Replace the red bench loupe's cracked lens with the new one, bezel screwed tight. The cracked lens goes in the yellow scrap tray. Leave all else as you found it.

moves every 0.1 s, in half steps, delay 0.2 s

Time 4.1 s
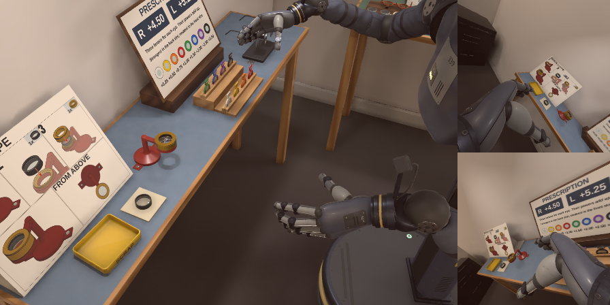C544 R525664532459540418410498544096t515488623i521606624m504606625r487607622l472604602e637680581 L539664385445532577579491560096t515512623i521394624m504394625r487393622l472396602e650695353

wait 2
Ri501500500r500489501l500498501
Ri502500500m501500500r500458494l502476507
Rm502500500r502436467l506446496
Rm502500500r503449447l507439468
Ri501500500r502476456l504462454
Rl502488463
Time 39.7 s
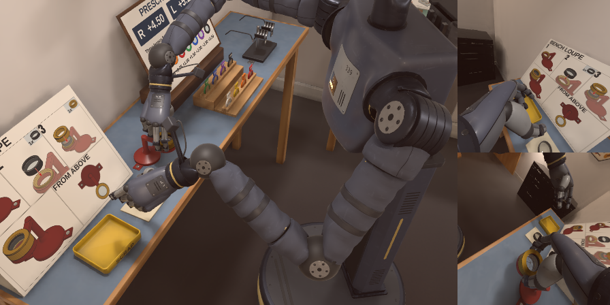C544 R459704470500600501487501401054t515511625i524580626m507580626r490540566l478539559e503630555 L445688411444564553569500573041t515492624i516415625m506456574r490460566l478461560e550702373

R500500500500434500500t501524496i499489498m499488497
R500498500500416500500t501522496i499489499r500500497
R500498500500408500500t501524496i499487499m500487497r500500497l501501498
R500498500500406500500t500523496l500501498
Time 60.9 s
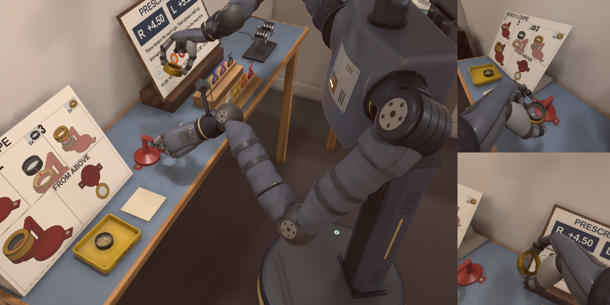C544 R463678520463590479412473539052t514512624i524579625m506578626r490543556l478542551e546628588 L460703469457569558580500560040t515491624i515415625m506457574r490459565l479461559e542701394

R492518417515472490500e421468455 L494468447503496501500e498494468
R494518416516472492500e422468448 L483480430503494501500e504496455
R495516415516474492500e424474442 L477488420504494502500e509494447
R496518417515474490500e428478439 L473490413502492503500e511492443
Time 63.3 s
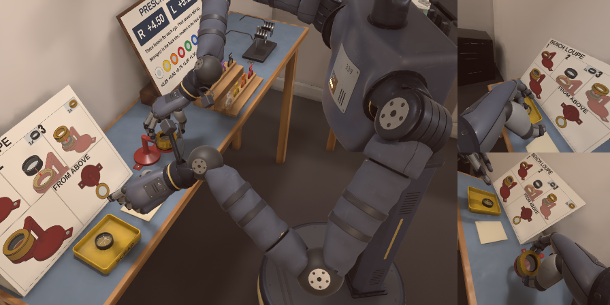C544 R459701471488599496403488478052t514512624i524579625m507578626r490543556l478542551e501622550 L444689411444564553569500573040t515491624i516415625m506457574r490460566l479461559e547692359

R496504498505500485500
R496502498503500486500
R499502498502500492500
R502502499
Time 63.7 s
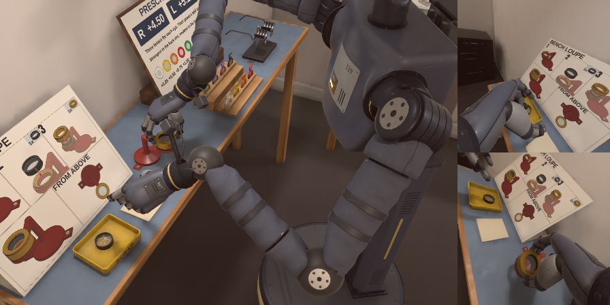C544 R459703470496600499403496477052t514512624i524579625m507579626r490543556l478542551e500620548 L444689411444564553569500573040t515491624i516415625m506457574r490460566l479461559e547692359

hold
hold
R500500500502510499500
R500500500502522499500t503525496
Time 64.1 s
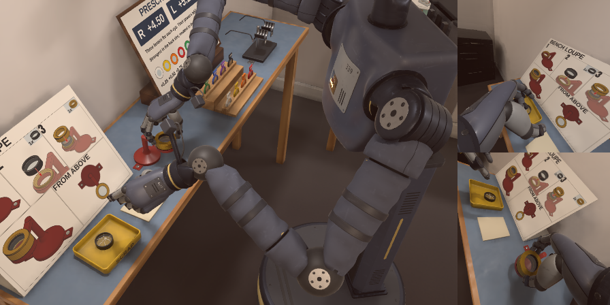C544 R458703470499600500403499478052t514512624i523579625m507579626r490543556l478542551e500619547 L444689411444564553569500573040t515491624i515415625m506457574r490460566l479461559e547692359

R500500500500540500500
R500500500499558498500e481502455
R500500500499574498500
R500500500502586499500
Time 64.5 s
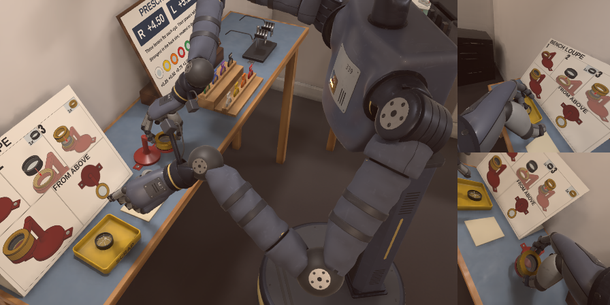C544 R458703470500600500400500501052t514512624i524579625m507579626r490543556l478542551e498620544 L444689411444564553569500573040t515491624i515415625m506457574r490460566l479461559e547692359

R500500500502592499500
R500500500500592500500
R500500500500592500500
R500500500499592498500
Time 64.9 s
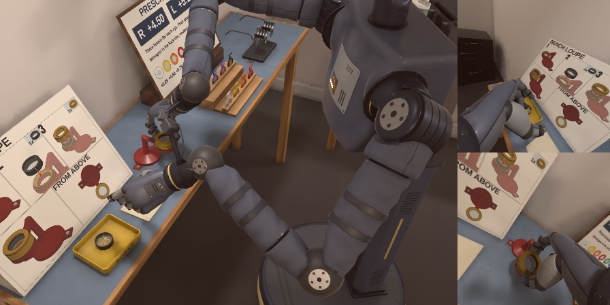C544 R458703471500600500421500561052t514512624i524579625m507579626r490543556l478542551e493623530 L444689411444564553569500573040t515491624i515415625m506457574r490460566l479461559e547693359

R500500500499592498500e493508441
R500500500500592500500
R500500500500590500500e497518459
R501500502499590498500e499512465
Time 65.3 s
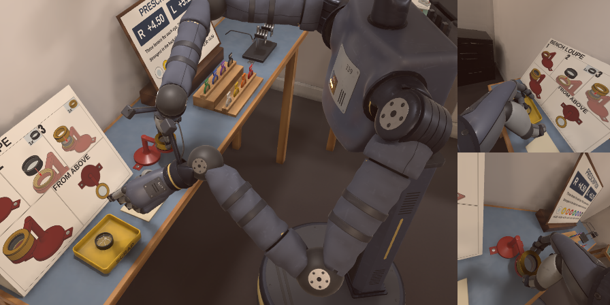C544 R459703471500600500479500598052t514512624i524579625m507579625r490543556l478542551e491627517 L444689411444564553569500573040t515491624i515415625m506457574r490460566l479461559e547693359

R500500500499590498500e500512471
R500500500500590500500
R502500499500590500500
R502500499498590501500
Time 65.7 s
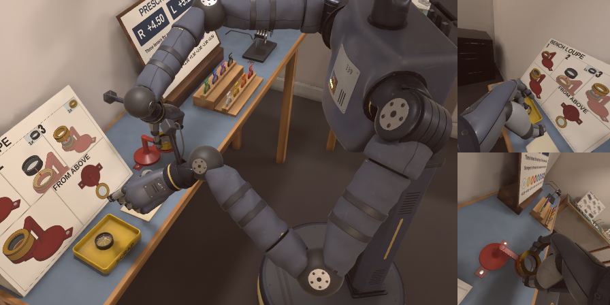C544 R459703471500600500547500588052t514512624i524579625m507579625r490543556l478542551e490630509 L444689411444564553569500573040t515491624i516415625m506457574r490460566l479461559e547693359

R500500500498590501500
R500500500500590500500
R500500500500592500500e501510542
R500500500498592501500
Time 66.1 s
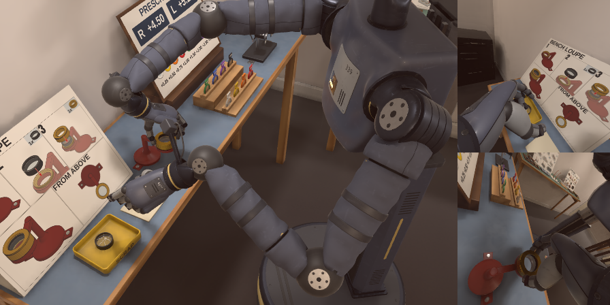C544 R459703471500600500593500537052t515512624i524579625m507579625r490543556l478542551e490636509 L444689411444564553569500573040t515491624i516415625m506457574r490460566l479461559e547693359

R502500499498590501500
R502500499500590500500
R500500500500590500500
R502500499500590500500
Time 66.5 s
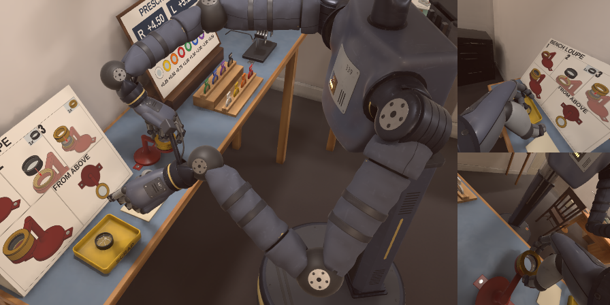C544 R459703470500600500595500468052t515512624i524579625m507579625r490543556l478542551e491638522 L444689411444564553569500573040t515491624i515415625m506457574r490460566l479461559e547693359

R502500499501590502500e527488587
R500502500499592503500
R500502500498592501500
R500500500500588500500
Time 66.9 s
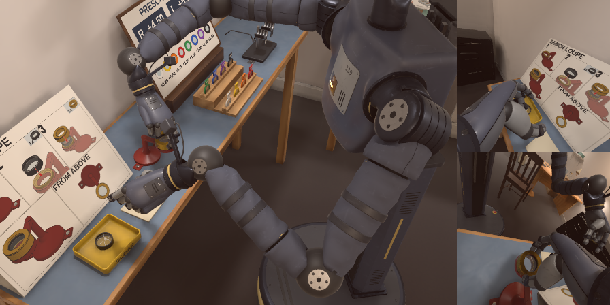C544 R459703470500600501552501415052t515512624i524579625m507578625r490543556l478542551e496637540 L444689411444564553569500573040t515491624i516415625m506457574r490460566l479461559e547693359

R500500500500574500500
R502502499500556500500
R502500499500532500500
hold
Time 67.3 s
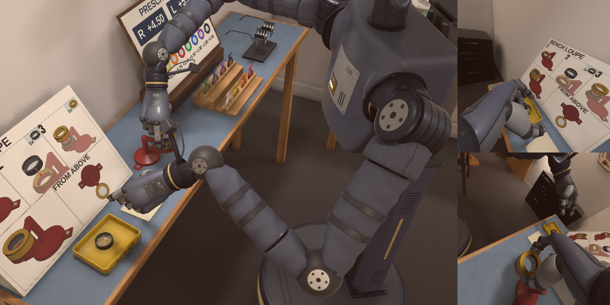C544 R459703470500600500489500401052t514512624i524578625m507578625r490543556l478542551e503630555 L444689411444564553569500573040t515491624i515415625m506457574r490460566l479461559e547693359

Rt504524496
R502500499501500502500
hold
hold
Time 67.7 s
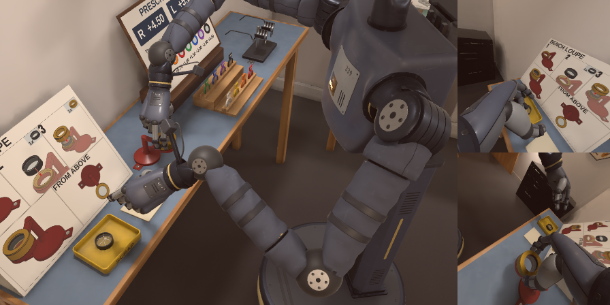C544 R459703470500600500484500401052t514512624i524578625m507578625r490543556l478542551e503629555 L444689411444564553569500573040t515491624i515415625m506457574r490460566l479461559e547693359

R501508502500498500500t503519498i499491499m500492499
R501512502500496500500t501506500i500497500m500497500
R501512502502490499500t500499500i500501500m500501500
R501512502502478499500t500498500i500502500m500502500
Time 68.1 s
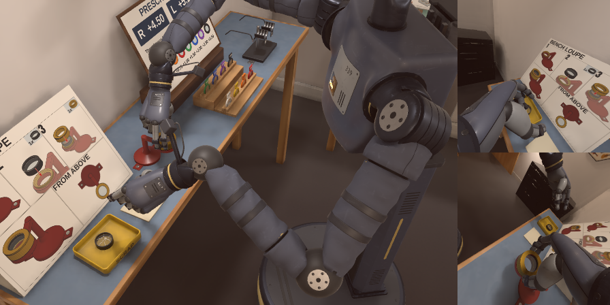C544 R459703470499600499485499401052t515512624i524579625m507579625r490543556l478542551e503629555 L444689411444564553569500573040t515491624i515415625m506457574r490460566l479461559e547693359

R499510503502456499500t500497500i500503500m500503500
R499502503500436500500t500496500i500504500m500504500 L500500500
R500500500500420500500t500495500i500507500m500507500r500499502l501498502
R500500500500412500500t500497500m500505500r500498506l501497503
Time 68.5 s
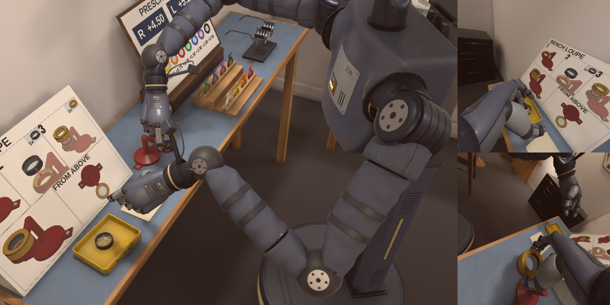C544 R459705471500600500510500401058t515509624i524582625m507582626r490543556l478542551e502633553 L444689411444564553569500573040t515491624i515415625m506457574r490460566l479461559e547693359

R499500498500410500500t500499500i500503500r500499504l500498505
R499498498502410499500r500499503
R502500499502410499500t500501500r500500502l500500503
R500498500501410502500
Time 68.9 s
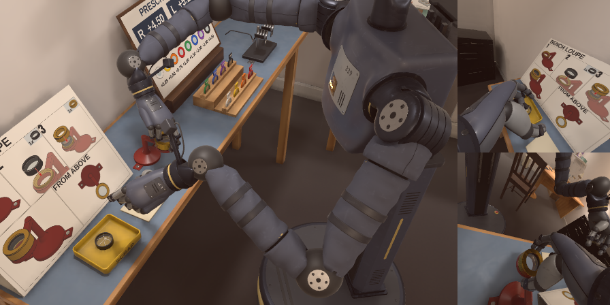C544 R459705470500600499569500428067t515505624i524587625m507587626r490541561l478539555e496639540 L444689411444564553569500573040t515491624i515415625m506457574r490460566l479461559e547693359

R500498500501410502500r500500502l501500502
R500498500503410501500r500500502
R498500501504410502500r500500502l500500502
R498500501502410503500r500500502
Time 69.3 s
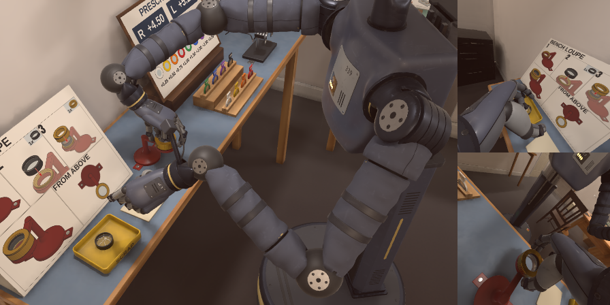C544 R459705470501600499600499497067t514506624i524587625m507587626r490541563l479539558e491639517 L444689411444564553569500573040t515491624i515415625m506457574r490460566l479461559e547693359

R498500501503410501500l500500501
R498498501503408501500r500499501e500476471
R500498500501408502500r500499501
R500500500501410502500
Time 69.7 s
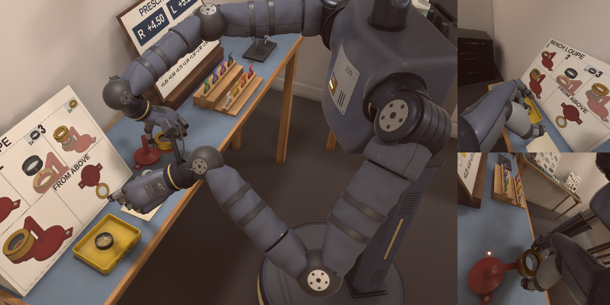C544 R459705471500600499578500562066t514506624i524587625m507587626r490541565l478539559e490636508 L444689411444564553569500573040t515491624i515415625m506457574r490460566l479461559e547693359

R500500500500412500500
R500498500500412500500
R500500500500410500500
R500500500500410500500
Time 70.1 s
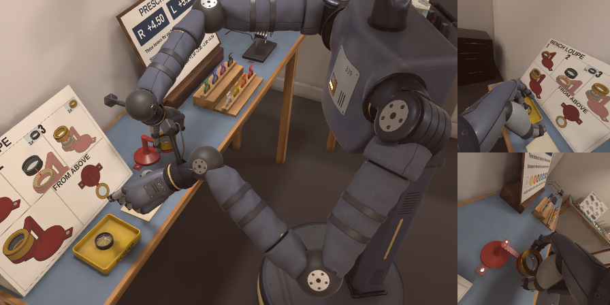C544 R459705470500600499529500596066t514506624i524587625m507587626r490540566l479539559e490632508 L444689411444564553569500573040t515491624i516415625m506457574r490460566l479461559e547693359

R501500502501412502500e504462533
R501498502500412500500
R500498500500410500500
R500500500500410500500
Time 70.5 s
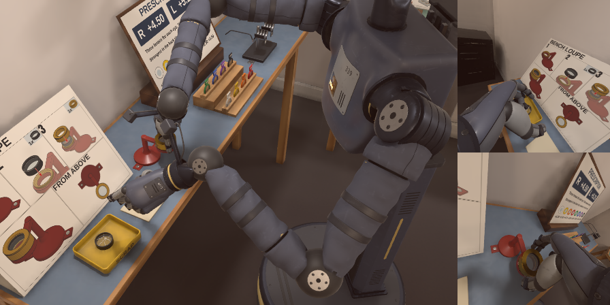C544 R459705470500600500461500592066t514506624i524587625m507587626r490540566l479539559e491624515 L444689411444564553569500573040t515491624i515415625m506457574r490460566l479461559e547693359

R500500500500412500500
R500500500500412500500
R500500500500412500500
R501498502499414498500
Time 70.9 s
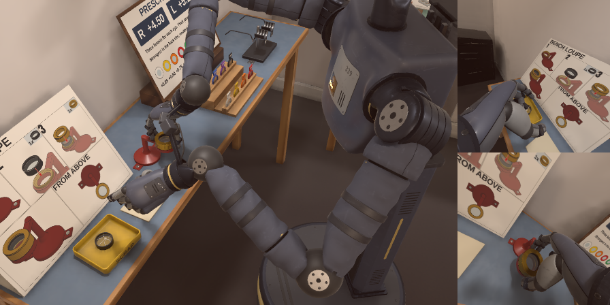C544 R459705470500600501407500537066t514506624i524587625m507587626r490540566l479539559e494617530 L444689411444564553569500573040t515491624i516415625m506457574r490460566l479461559e547693359

R501500502497426499500e525506572
R498500501498444501500
R498500501498468501500
hold
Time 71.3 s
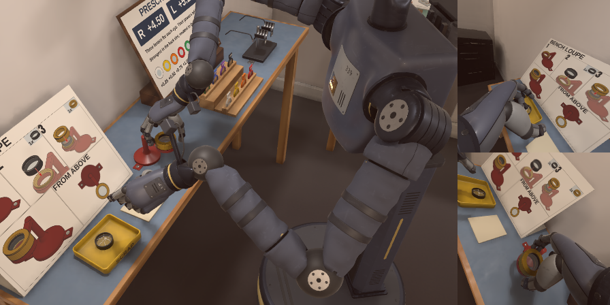C544 R459705470500600500401500486066t514506624i524587625m507587626r490540566l479539559e498617542 L444689411444564553569500573040t515491624i515415625m506457574r490460566l479461559e547693359

hold
hold
hold
hold
hold
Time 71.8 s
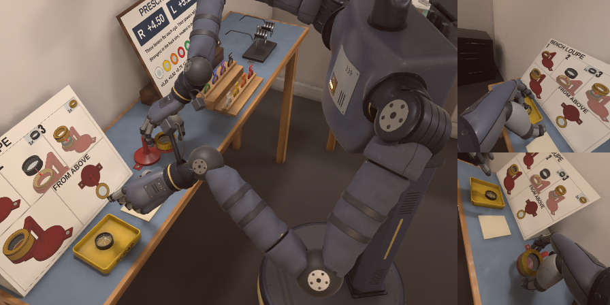C544 R459704470500600500403500477066t514506624i524587625m507587626r490540566l479539559e500617545 L444689411444564553569500573040t515491624i515415625m506457574r490460566l479461559e547693359

R498500501
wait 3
Rt501508500i500491500m500492500
R502500499502502499500t501512500i500488500m500488500
R502500499502504499500t500506500i500494500m500493500
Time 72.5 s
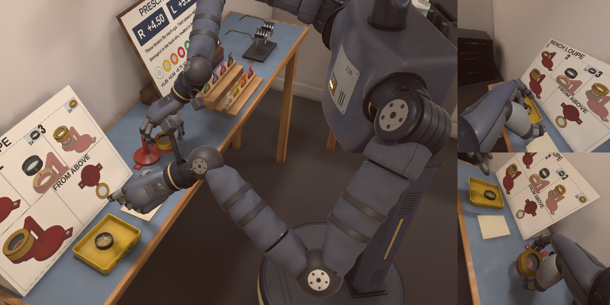C544 R459705471500600500403500478066t514506624i524587625m507587626r490540566l479539559e500617545 L444689411444564553569500573040t515491624i515415625m506457574r490460566l479461559e547693359

R500500500500510500500t500505500m500499499r500500499
R503500501500524500500t501514498i499495499m500496498r500500497l501500498
R502500499500542500500t502523496i499490499m499491497
R500500500500566500500r500500497l501500497
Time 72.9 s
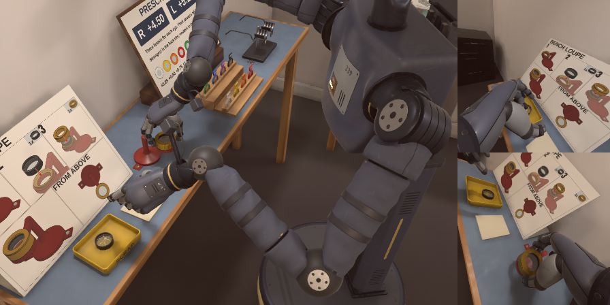C544 R459705471500600500401500484054t514512625i524581626m507581625r490540565l479539559e499617543 L444689411444564553569500573040t515491624i516415625m506457574r490460566l479461559e547693359

R499498498500584500500t503523496i499486498m500487497r500500497l501500497
R499498498500592500500r500500497
R499498498500594500500m500488498r500500497l500500498
R499500498502594499500t503524496r500500497l500500498
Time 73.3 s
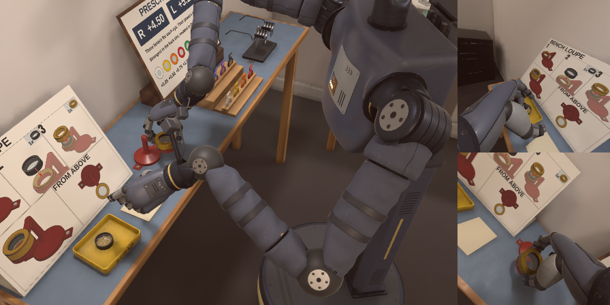C544 R459705471500600500404501528052t514514624i524581625m506580625r490540562l479539556e495620535 L444689411444564553569500573040t515491624i515415625m506457574r490460566l479461559e547693359

R499500498502594499500
R499498498502594499500t504524496r500501498l500501498
R498500501500594500500
R498500501500594500500
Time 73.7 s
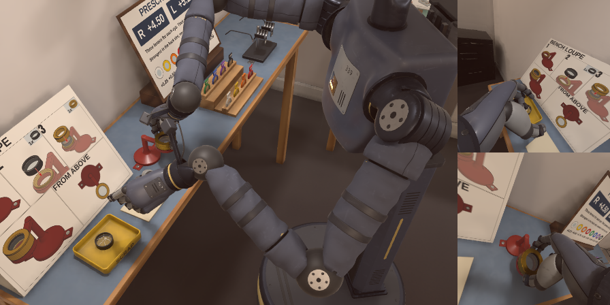C544 R459705471500600499447501584051t514513624i524580625m506579625r491540559l479539554e491626521 L444689411444564553569500573040t515491624i515415625m506457574r490460566l479461559e547693359

R500500500500594500500i498487499r499501499l500501499e499516458 Le498500501
R498500501500594500500e500508462
R498500501500592500500
R498500501500592500500r500501499l500501499
